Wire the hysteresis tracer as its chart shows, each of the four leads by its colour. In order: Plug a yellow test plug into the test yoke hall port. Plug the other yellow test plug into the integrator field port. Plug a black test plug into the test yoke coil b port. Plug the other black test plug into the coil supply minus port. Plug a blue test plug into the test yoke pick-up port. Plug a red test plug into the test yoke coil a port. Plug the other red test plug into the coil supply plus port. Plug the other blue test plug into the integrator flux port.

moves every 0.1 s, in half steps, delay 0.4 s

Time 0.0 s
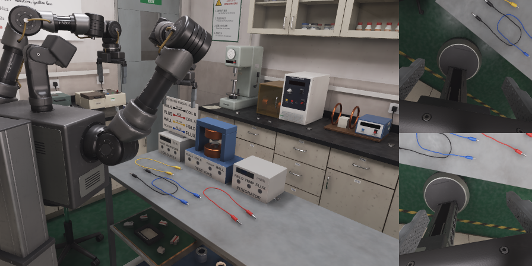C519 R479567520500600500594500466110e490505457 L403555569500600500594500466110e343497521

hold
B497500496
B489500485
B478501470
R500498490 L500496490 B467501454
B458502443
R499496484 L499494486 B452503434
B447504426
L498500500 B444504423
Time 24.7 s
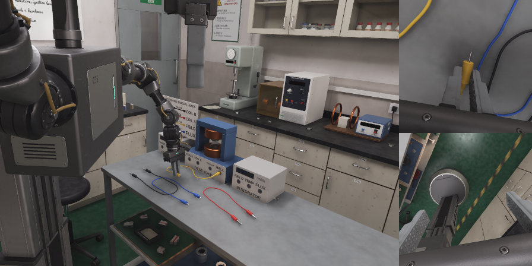C519 R496517354500600500499500400110e440455324 L476669579514598489439500421012e432550595

L622494433500418500500
L620494435502418500500
L620492435502418500500e618558435
L621492439502418498500
L624496444502422498500
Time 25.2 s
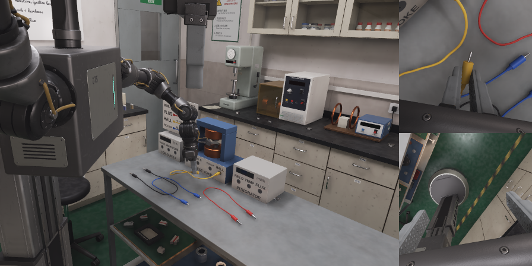C519 R496517354500600500499500400110e440455324 L501661564518598499495499400012e442556592

L620506453500430500500
L598520478500452500500
L574534503502472500500
L544534518
L524526518
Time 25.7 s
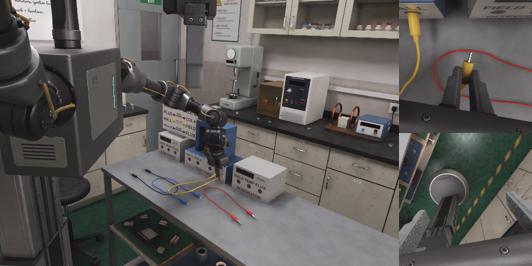C519 R496517354500600500499500400110e440455324 L533660548515598511562500422012e475571571

L506516513500500498500
hold
hold
hold
hold
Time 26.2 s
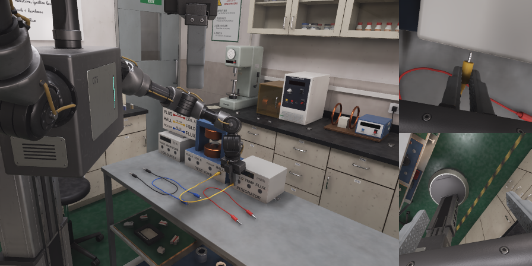C519 R496517354500600500499500400110e440455324 L544666550513598514571500430012e483575561

L503500504
L505500507
L508500511
L510500512
L513500514
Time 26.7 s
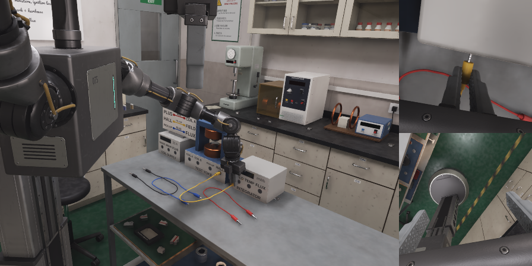C519 R496517354500600500499500400110e440455324 L544666550514598514571500430012e483575561

L515500514
L517500517
L519500517
L517500517
hold
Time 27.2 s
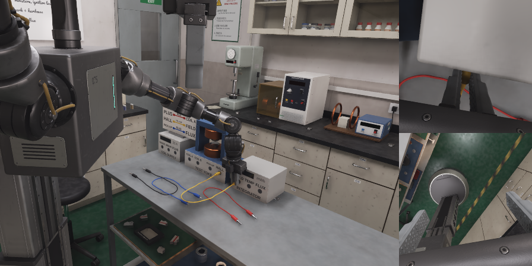C519 R496517354500600500499500400110e440455324 L546666552513598513571500430012e484575561

hold
hold
L505500503
L500500498
hold
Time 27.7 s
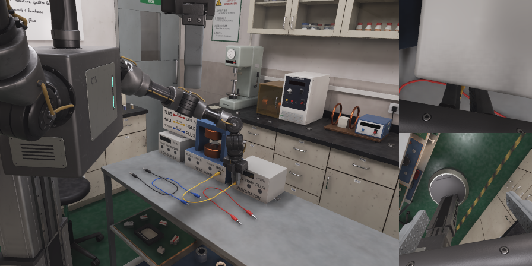C519 R496517354500600500499500400110e440455324 L547666554512598513571500430012e485574559

hold
hold
L498500498
hold
hold
L498500498500500502512
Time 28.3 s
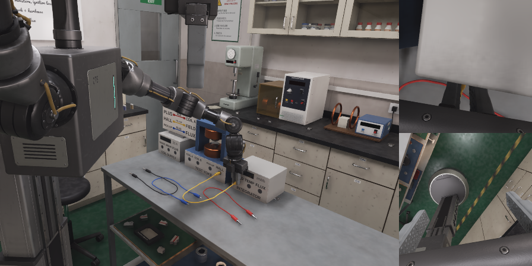C519 R496517354500600500499500400110e440455324 L548666554513598513572500430012e484575560

hold
hold
hold
L502500500
Le493516495
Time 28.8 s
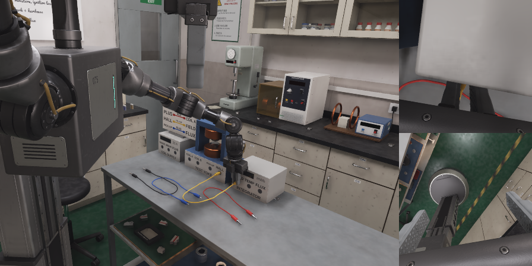C519 R496517354500600500499500400110e440455324 L547667554513598514572500430021e484575560

Le484530493
Le480538491
Le482538489
Le481538487
Le481538485
Le483538483
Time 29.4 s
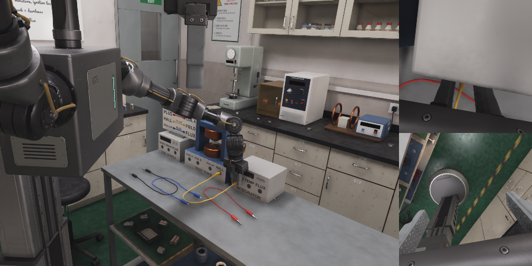C519 R496517354500600500499500400110e440455324 L548666553513598514572500430024e483577559

Le481544477
L498502500500500500500e479546475
Le483536477
L500500500e485538474
Le485538472
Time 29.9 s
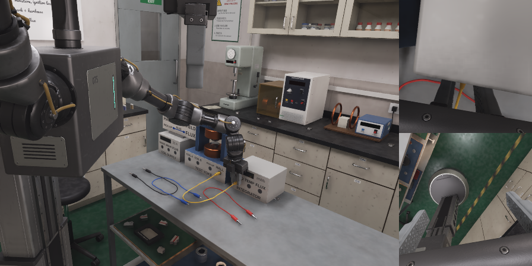C519 R496517354500600500499500400110e440455324 L548666553513598514571500430024e480585556

Le486536470
Le486534466
Le486534466
L498500500e485536464
Le485534464
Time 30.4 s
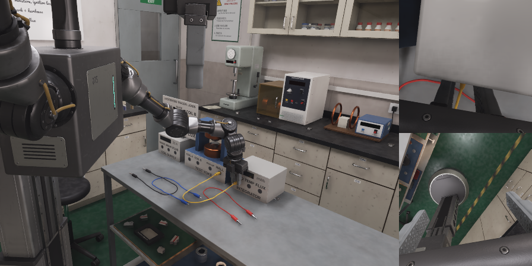C519 R496517354500600500499500400110e440455324 L547666553513598513571500430024e476595550

Le485534462
Le485530462
Le483528464
Le484524466
Le484524470
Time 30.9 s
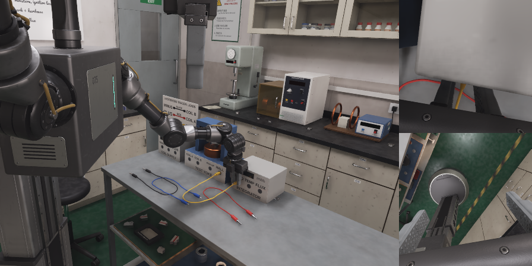C519 R496517354500600500499500400110e440455324 L547666553513598513571500430024e473603542

Le487522472
Le487520474
Le487516476
Le490514477
L495490497
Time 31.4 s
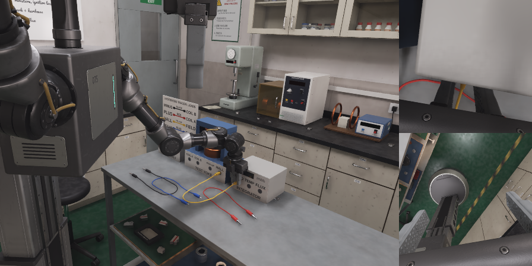C519 R496517354500600500499500400110e441455324 L548666553513598513571500430024e469610533

L491472496
L469456500500494500500
L435448512500488500500
L398460529500474500500
L374480544500458502500
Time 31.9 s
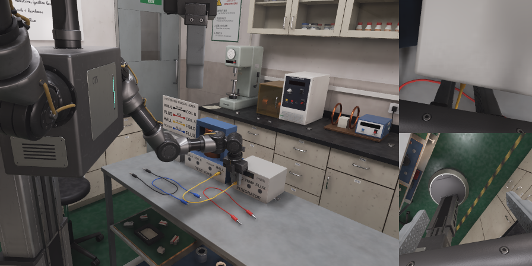C519 R496517354500600500499500400110e440455324 L547666553513598513571500430024e466614527

L365502553500446502500
L364508558500440502500
L364510558500438502500
L364508556498438502500
L365508553498440502500
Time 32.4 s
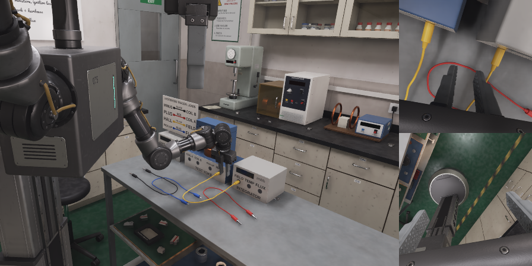C519 R496517354500600500499500400110e441455324 L530657557512598515581499442024e456621520

L364508554500438500500
L365508553500440500500
L365508553500440502500
L364508556500438502500
L364508554500438502500
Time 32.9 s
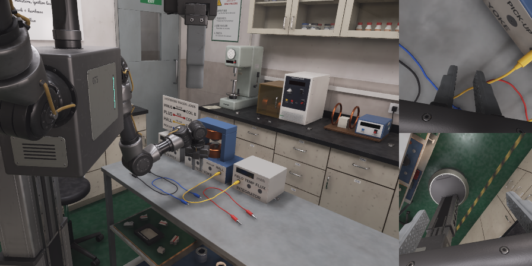C519 R496517354500600500499500400110e440455324 L498658571502598517599500488024e437627518

L365508553500440500500
L371508550500442500500
L384510546500448502500
L403514538500456502500
L434520527500468502500
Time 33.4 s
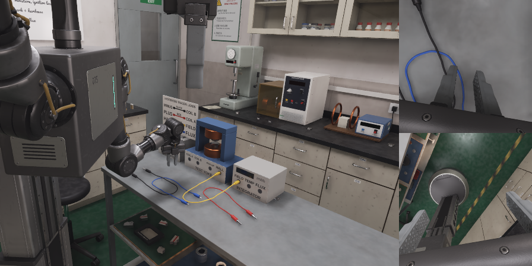C519 R496517354500600500499500400110e440455324 L462660585493598516590500543024e419628517

L462522515500478500500
L485516507500488502500
L494508503
hold
hold
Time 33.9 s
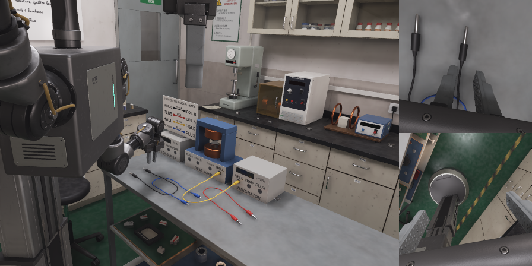C519 R496517354500600500499500400110e440455324 L439663594488599512570500572024e414627519

L500504500
L498520500
L494538503
L492552503
L493552505
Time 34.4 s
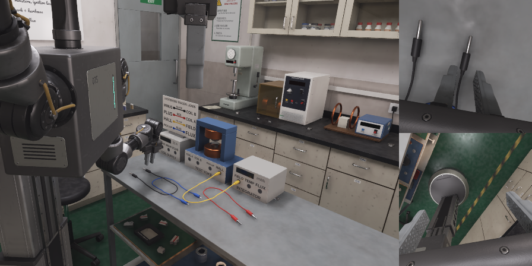C519 R496517354500600500499500400110e440455324 L437665595487598511566500575024e412627520

L494542503
L494528503
hold
hold
hold
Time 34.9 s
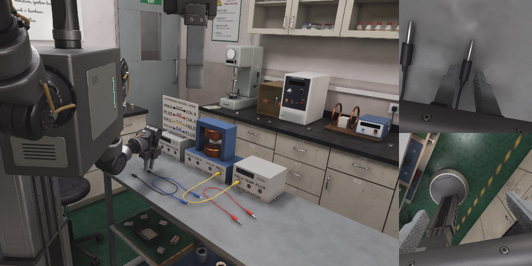C519 R496517354500600500499500400110e440455324 L436676596486598511566500575024e412627519

L500500500500500500476
hold
hold
hold
hold
hold
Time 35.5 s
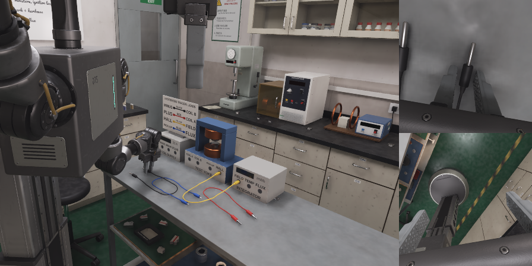C519 R496517354500600500499500400110e440455324 L435678596487598511566500575022e412627519

L500482500
L504462499500506498500
L522434498500528498500
L546420496500554500500
L576430494500578502500
L596458492500588500500
L614480489498596500500e574500494
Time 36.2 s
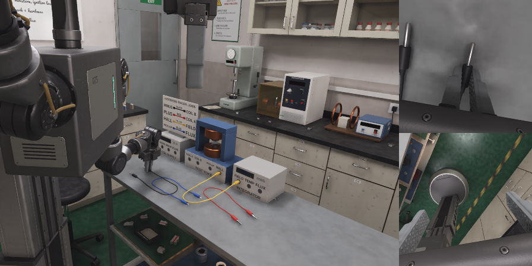C519 R496517354500600500499500400110e440455324 L435674596487598512567500575012e412627519

L618490488500596500500
L619492486500598500500
L617494486500596498500
L616496489500594498500
L611506496500588500500
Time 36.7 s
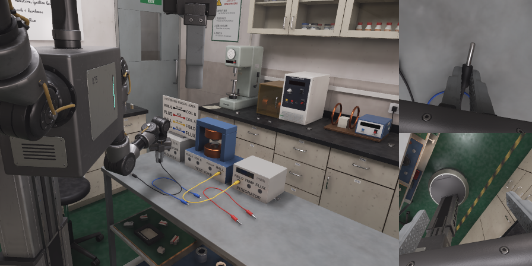C519 R496517354500600500499500400110e440455324 L454661595496598517597500523012e423628518

L595520507500570500500
L573532519500544500500
L544534520500520498500
L524526518
hold
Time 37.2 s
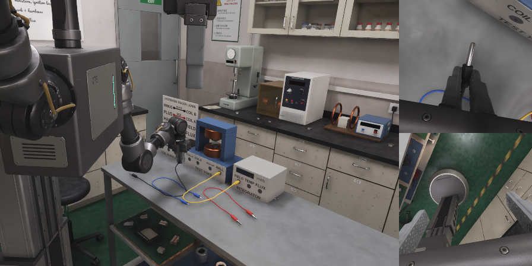C519 R496517354500600500499500400110e440455324 L482660592509599514584500446012e441625519

hold
hold
L500500500
hold
L500502502
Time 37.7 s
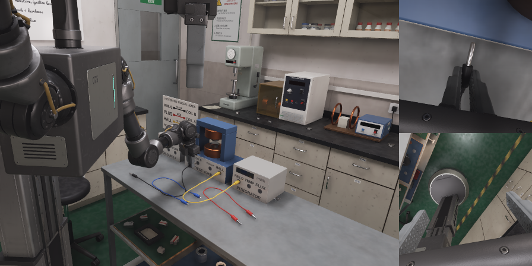C519 R496517354500600500499500400110e440455324 L493667596512599512571500430012e444623527

L501502506
L506502509502500500500
L513500514
L517500517
L518498519
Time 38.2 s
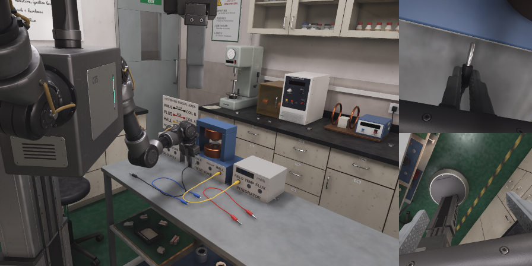C519 R496517354500600500499500400110e440455324 L493667596512599512572500430012e443623527

L518500519
L520500521
L522500522
L525500526
L525500528503500495500
